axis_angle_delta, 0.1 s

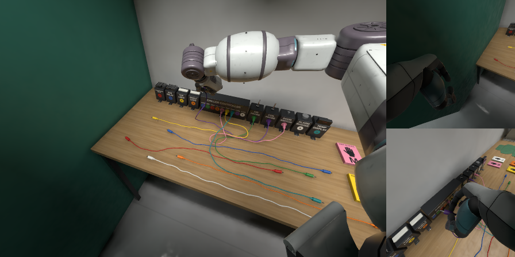R 738 -386 221, 54 0 -84, -36 -90 -24, 0, tips 25 44 133, 30 70 136, 9 56 78. L 538 417 440, -14 -17 -98, -97 -19 17, 6, tips 24 -39 133, 26 -78 135, 9 -54 93. Base. Head -27 47. Camera 180 -36 655, 61 -31 -73, -45 -89 0

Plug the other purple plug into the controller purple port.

right position: -3.7 -3.0 -2.9; rotation: 0.23 -0.12 -0.97 5.6; thumb: 0.2 1.5 -0.8; index: 0.0 -1.5 -0.8; middle: 0.0 0.0 0.0
left position: 0.0 0.0 0.0; rotation: 0.96 0.28 0.03 0.1; gripper: 0.6; thumb: 0.0 0.0 0.0; index: 0.0 0.1 0.0; middle: 0.0 0.0 0.0
base: 0.0 0.0 0.0
